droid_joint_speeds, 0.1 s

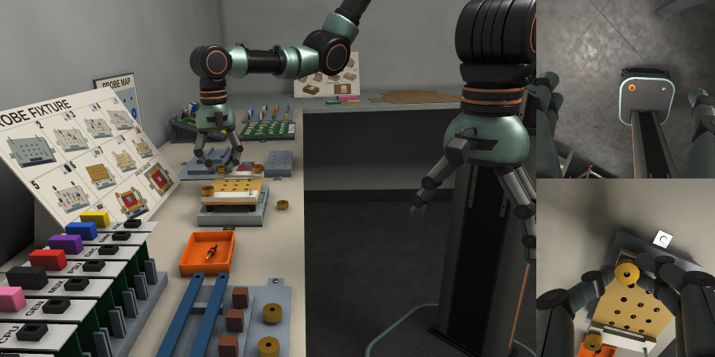R joints 23 17 72 15 -95 -168, 534 -366 81, 0 0 -100, -95 30 0, 20, tips 0 -19 145, 12 18 146, -12 18 147. L joints 13 -10 93 -10 -106 89, 484 182 114, 0 0 -100, 0 -100 0, 126, tips 0 75 145, 12 -74 147, -12 -74 147. Torso joints 880. Base. Camera 941 364 348, -56 -75 -35, -79 61 -5

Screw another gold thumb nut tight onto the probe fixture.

[-0.01, 0.01, 0.03, 0.02, -0.02, 1.01, 0.99, 0.000, 0.022, -0.005, 0.000, -0.011, 0.000, 0.000, -0.013, -0.006, -0.01, 0.00, 0.01, 0.00, 0.00, 0.00, 0.00, 0.000, 0.000, 0.000, 0.000, 0.000, 0.000, 0.000, 0.000, 0.000, 0.000, 0.000, 0.000, 0.00]
